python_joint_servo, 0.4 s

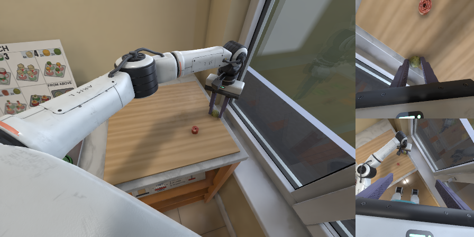R joints 155 11 -89 64 128 -116 63, 348 -51 536, 34 0 -94, 0 -100 0, 128. L joints 85 3 -87 43 -95 88 36, 602 60 25, 0 0 -100, 7 100 0, 35. Torso joints 316. Head 25 48. Camera 141 33 463, 61 28 -74, 42 -91 0
right.servo_j([2.702, 0.188, -1.553, 1.115, 2.242, -2.019, 1.094])
right.gripper.move(0.128)
left.servo_j([1.486, 0.048, -1.520, 0.742, -1.663, 1.544, 0.623])
left.gripper.move(0.035)
torso.move(0.316)
head.move(0.437, 0.838)

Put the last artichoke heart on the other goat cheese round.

right.servo_j([2.703, 0.189, -1.553, 1.116, 2.243, -2.019, 1.095])
left.servo_j([1.507, 0.052, -1.513, 0.753, -1.655, 1.565, 0.628])
left.gripper.move(0.028)
head.move(0.435, 0.839)
